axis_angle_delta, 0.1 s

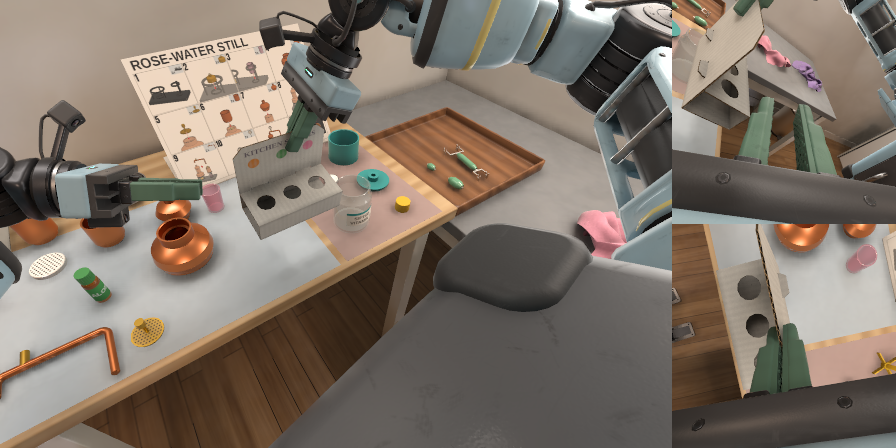R 536 -302 1044, 25 40 -88, 97 -16 20, 1. L 534 -139 1045, -51 -84 -18, -79 37 48, 20. Base. Head -43 46. Camera 169 -55 1320, 51 -47 -72, -68 -74 0

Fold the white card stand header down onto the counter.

right position: 0.6 -0.3 -4.5; rotation: 0.17 0.99 0.00 5.0; gripper: 0.0
left position: 0.0 0.0 0.0; rotation: -0.51 -0.84 -0.19 26.9
base: 0.0 0.0 0.0
